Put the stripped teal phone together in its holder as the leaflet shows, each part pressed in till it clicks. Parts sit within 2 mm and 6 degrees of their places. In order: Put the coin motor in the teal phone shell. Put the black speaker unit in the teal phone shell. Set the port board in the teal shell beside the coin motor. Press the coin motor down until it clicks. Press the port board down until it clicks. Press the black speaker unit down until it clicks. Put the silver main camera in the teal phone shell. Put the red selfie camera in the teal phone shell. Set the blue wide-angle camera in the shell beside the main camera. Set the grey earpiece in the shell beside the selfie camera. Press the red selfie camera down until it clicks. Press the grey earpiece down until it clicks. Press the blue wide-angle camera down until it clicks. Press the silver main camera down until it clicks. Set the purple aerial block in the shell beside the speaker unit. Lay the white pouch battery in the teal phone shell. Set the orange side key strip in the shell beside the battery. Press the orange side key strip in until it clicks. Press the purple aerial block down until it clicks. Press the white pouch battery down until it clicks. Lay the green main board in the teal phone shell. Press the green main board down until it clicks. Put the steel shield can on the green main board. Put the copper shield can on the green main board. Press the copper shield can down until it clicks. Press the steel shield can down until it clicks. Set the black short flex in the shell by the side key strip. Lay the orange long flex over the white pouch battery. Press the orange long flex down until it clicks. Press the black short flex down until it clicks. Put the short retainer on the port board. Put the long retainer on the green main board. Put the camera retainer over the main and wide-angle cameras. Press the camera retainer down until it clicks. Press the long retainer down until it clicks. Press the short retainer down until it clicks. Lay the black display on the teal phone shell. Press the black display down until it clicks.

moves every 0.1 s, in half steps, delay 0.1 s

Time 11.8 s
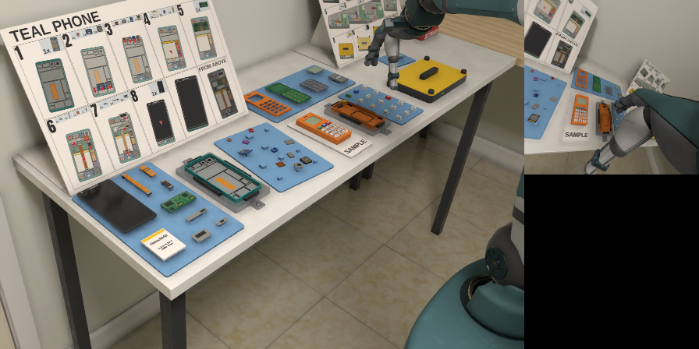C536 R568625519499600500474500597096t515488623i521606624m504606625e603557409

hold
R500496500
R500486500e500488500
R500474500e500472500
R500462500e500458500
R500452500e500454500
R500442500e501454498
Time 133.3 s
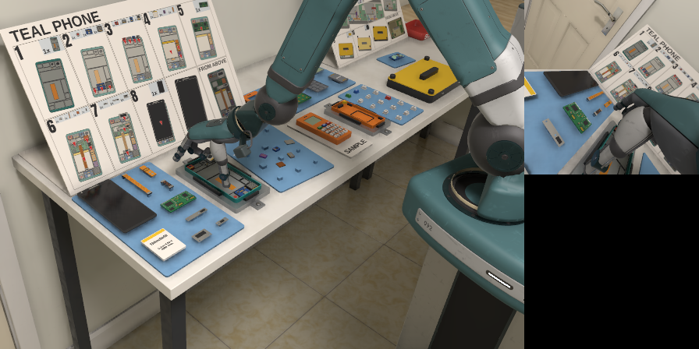C536 R473663472486599507412484545072t515487623i516606624m506544574e545536444

B549501519
R503498503 B539501515
B527500510
B514500504
B507500497
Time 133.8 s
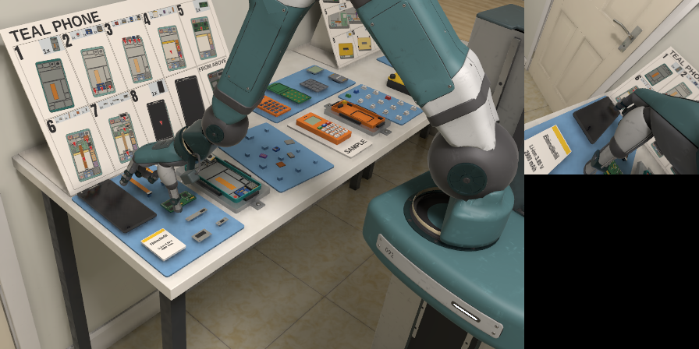C536 R454663453486599507410484540072t515487623i516606624m506544574e525536426

B509500484
B518500467
B527499450
R497502500 B534498437
B538498429
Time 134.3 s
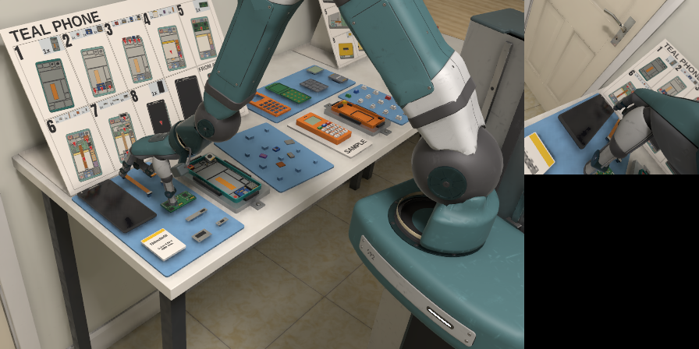C536 R452663461486599508414484549072t515487623i516606624m506544574e520536426

R500500503 B541497427
B541497427
R502500501 B538498432
B532498443
B524499455
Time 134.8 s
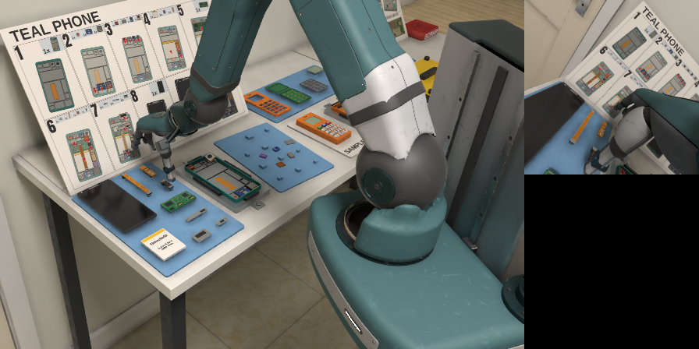C536 R451663482489599511429484569072t515487623i516606624m506544574e509536432

B516499471
R501500498
R500500497
hold
hold
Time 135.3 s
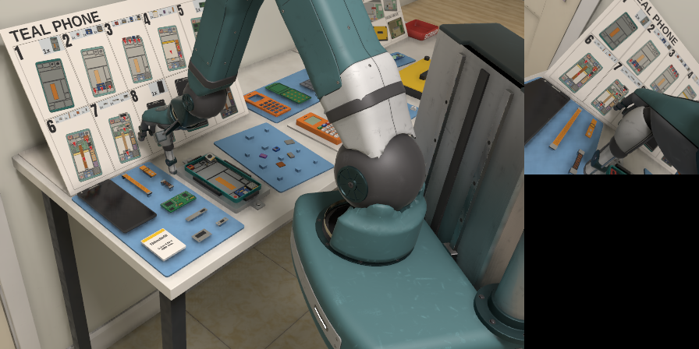C536 R452663488490599512434484574072t515487623i516606624m506544574e505536435

hold
hold
R504500501500502500500t500501500i500499500
R516502506497508503500t500512502i500488502
R533502514495518509500t500516501
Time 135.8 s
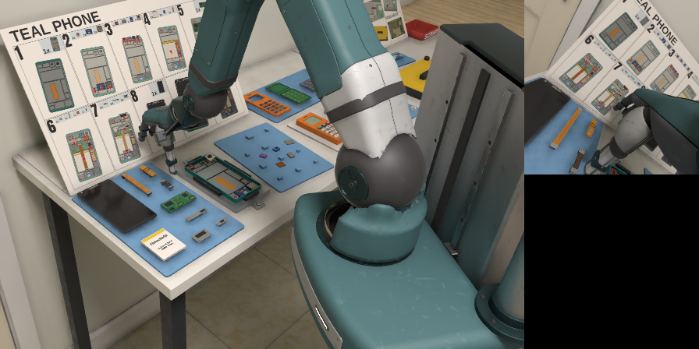C536 R452663488489599511435484574071t515488623i516605624m506544574e505536435

R549504522493526512500t500515498i500485496
R559506525491530514500t500511493i500488491
R564506526492532516500t500512485i500486483
R567506526492534516500t500510485i500489486
R567506526493532515500t501511489i501490492
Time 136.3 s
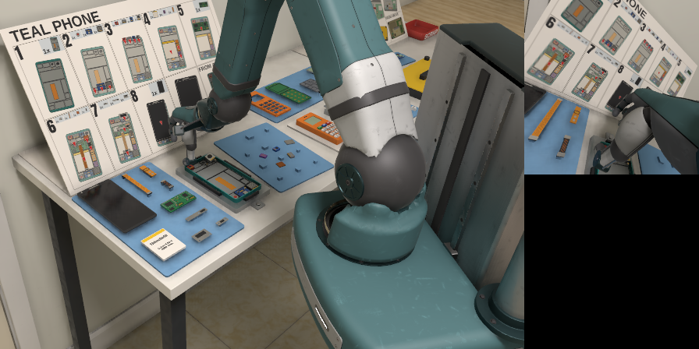C536 R463664493481598509454483587038t516510618i516582616m506544574e509536438

R567506526493532515500t501512495i501490498
R567508526494532516500i501490500
R567508526494534516500t501509499i501495500
R567506526494534516500t500501500i500499499
R565506528496534517500t500497499i501498498m500500498
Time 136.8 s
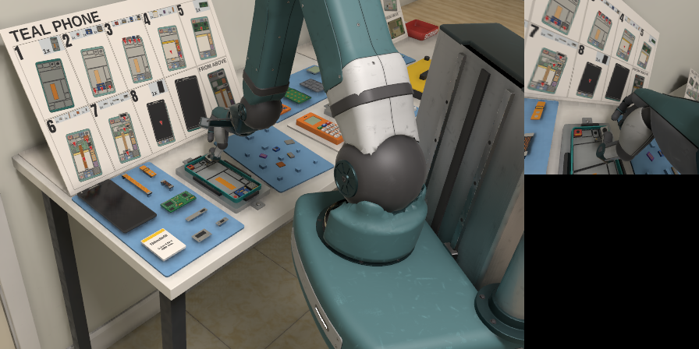C536 R481666500468594510486485598014t517527607i517567608m506544574e515537443

R565506525496532517500t500499500i500498500m500499500
R565508525496532517500t500502500m500500501
R566508523496532517500t501504500m500500501
R568506525498532519500t500501499i500498499
R568506525498532519500t500503499i501496499m500500497
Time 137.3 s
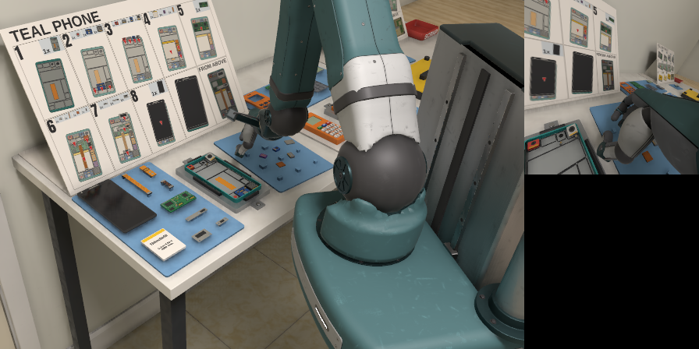C536 R496668506457589517517489598012t517527606i517566608m506543574e522539449

R568508525498532519500t500500499i500499500m500500499
R567508526498532519500t500502499i500498499m500500499
R567508526500532518500t500500501i499502501m500500502
R568510525500532518500
R565512522500530518500
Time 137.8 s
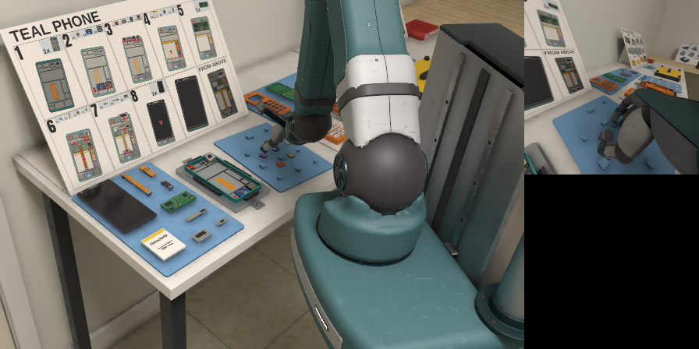C536 R510669512450582528543495590009t517529605i518564607m506543573e530543454

R549520517500522513500
R529526508499514507500
R513520503500506503500
R507508501
hold
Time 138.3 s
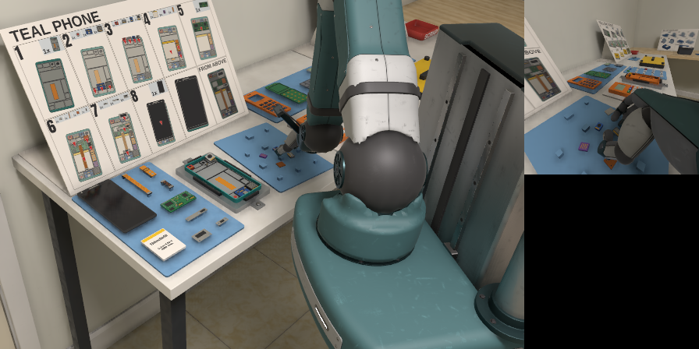C536 R520674516447576537557500582011t517529607i517565608m506543574e535548460

hold
R493506512500498500500
R483512524502498501500
R479518529502498501500
R480518525502498501500
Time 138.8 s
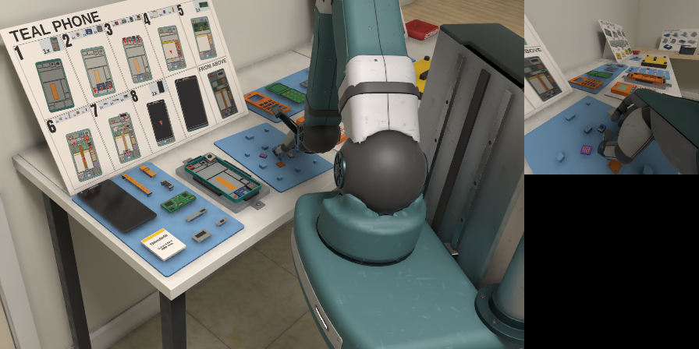C536 R518675519446576537557500582011t517529607i517565608m506543574e534550461

R487518515
R495518506
R499514502500500500500
R500512500
hold
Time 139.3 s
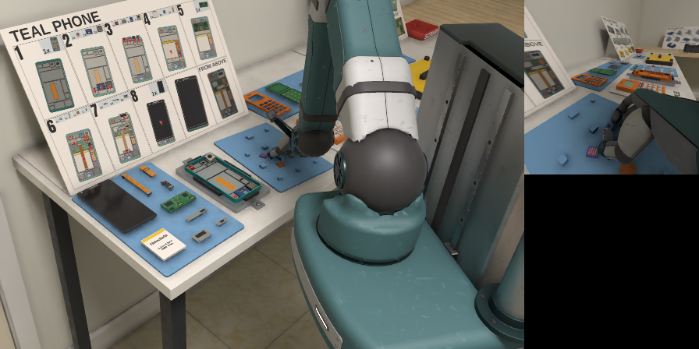C536 R516679522446576537556500583010t517529607i517565608m506543574e532555464

hold
Rt500505500i501495500
hold
hold
Ri500495500
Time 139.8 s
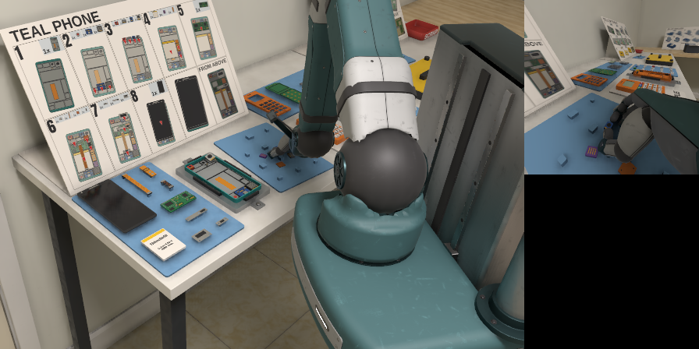C536 R516680522446576537556500583006t518532607i518562608m506543574e532555465

Ri500495500
Rt499502500i500495500
Rt500499499i500499499
Rt500501498i500498498m500500499
Rt500502498i501497498m500500497
R500502497t500503499
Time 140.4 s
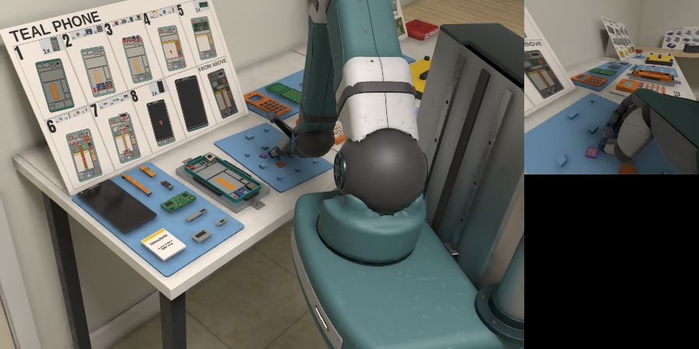C536 R516680522446576537556500583004t518532606i518559607m506543574e532555465

R500498497m500500497
R498494499i500496499m500500497
R500490500m500500497
R500484500t500501499i500497499m500500497
R500478500
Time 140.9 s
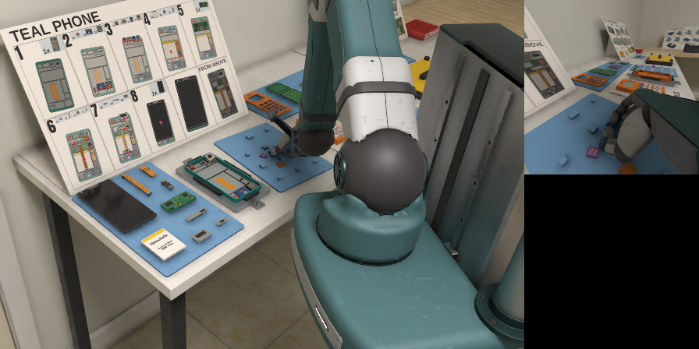C536 R516679522446576536556500583003t518533606i518559608m506543569e532554464

R500466500
R500456500
R500442500
R498440499
R500458500
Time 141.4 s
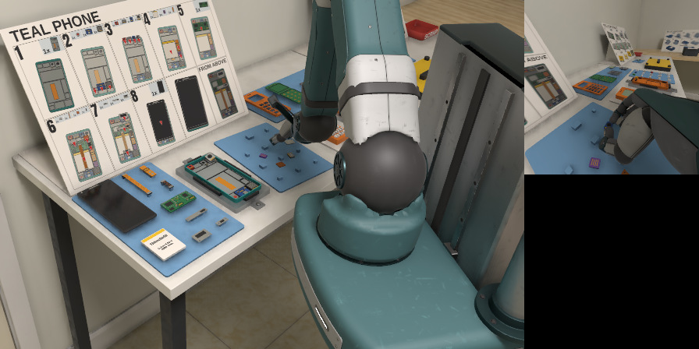C536 R516669522446576536556500583003t518533606i518559608m506543567e533546458

hold
hold
hold
R498500499
B497500502
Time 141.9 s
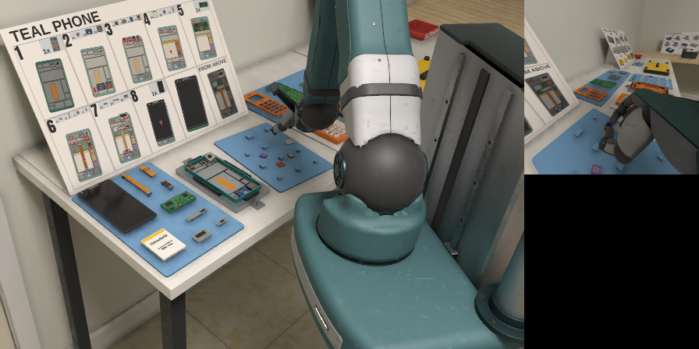C536 R516664522446576536556500583003t518533606i518559608m506543567e534542454

B492500507
B485500511
B479500514
B473500517
B467500521
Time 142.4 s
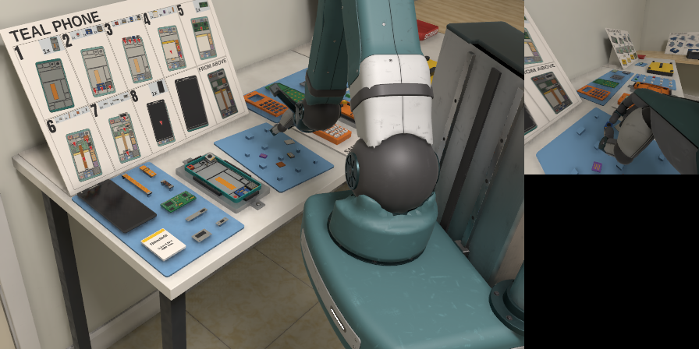C536 R516664521444576534552500585003t518533606i518559608m506543567e536542454

B461500525
R500500500 B456500530
B451499536
B446499542
B441499546
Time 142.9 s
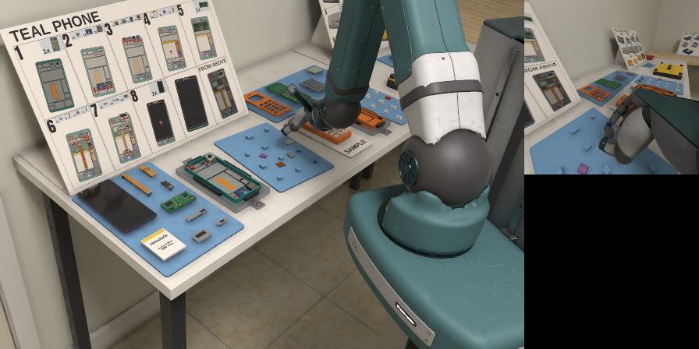C536 R521664522441576527542500591003t518533606i518559608m506543567e549542458

B438498550
R498500499 B434498556
B431497558
B428497560
B426497564
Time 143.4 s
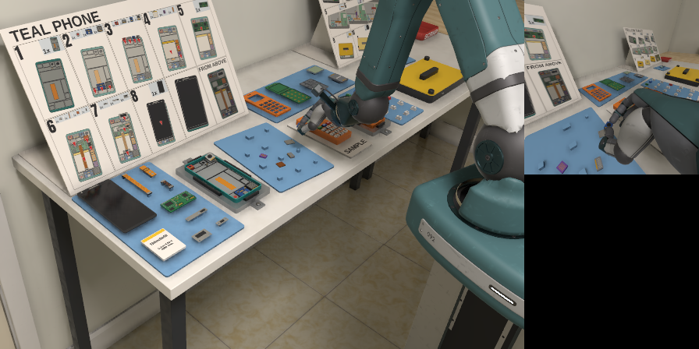C536 R529664524437576516524500597003t518533606i518559608m506543567e569542467

R497500500 B424496566
B423496568
B422496567
R500500500500500500500 B422496567
R500500500 B422495568
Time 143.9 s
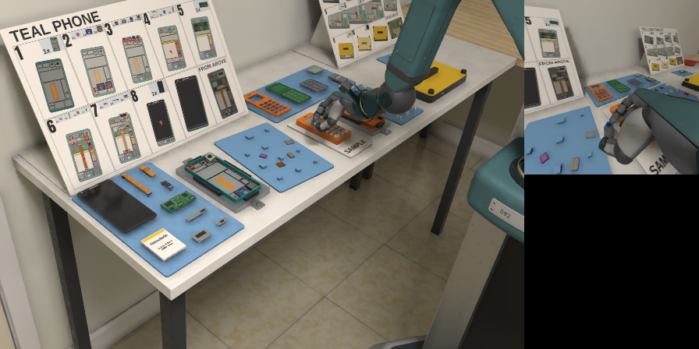C536 R538664528435576501501500600003t518533606i518559608m506543567e589542481

B423495566
B423496564
B426496561
Rt499500500m500500501 B429496561
B432496559
